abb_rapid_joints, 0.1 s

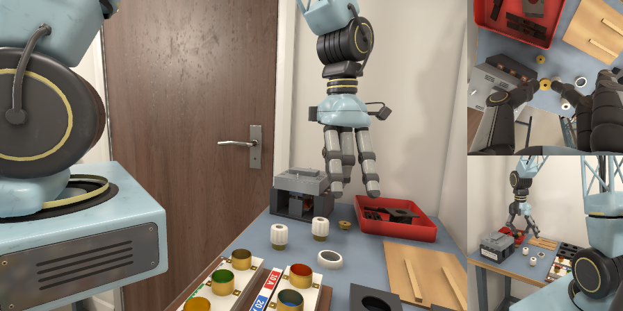R joints 11 17 6 123 -5 41 126, 571 -58 125, -1 -3 -100, -60 -80 3, 20, tips 0 -22 175, 30 106 172, 0 21 177, -30 98 175. Torso joints 479. Camera 88 -397 264, 53 83 -17, 84 -54 0
MoveAbsJ [10.9,16.8,6.1,122.8,-5.1,41.3,125.6], vmax, fine, tool0;
g_MoveTo 20.2;
Set_thumb [0.0,-22.4,175.2];
Set_index [30.3,105.6,171.9];
Set_middle [0.0,21.1,177.4];
Set_ring [-30.3,97.8,175.5];
Set_torso [479.3];

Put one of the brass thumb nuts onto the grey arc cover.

MoveAbsJ [9.4,16.0,8.3,120.3,-5.6,44.6,121.5], vmax, fine, tool0;
g_MoveTo 5.5;
Set_thumb [0.0,-14.3,172.0];
Set_index [30.3,107.1,171.2];
Set_middle [0.0,7.9,172.5];
Set_ring [-30.3,98.2,175.4];
